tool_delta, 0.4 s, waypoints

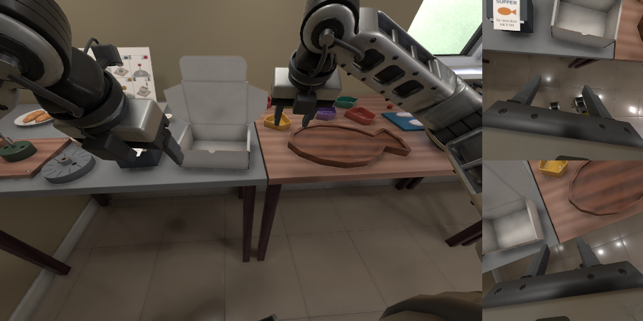R 116 203 365, 4 90 42, 100 0 -10, 53. L -156 206 242, 4 91 41, 100 0 -10, 80. Base. Camera 410, 0 67 74, 100 0 0

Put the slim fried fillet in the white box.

R500500500500500500500 L500500500 B500500507
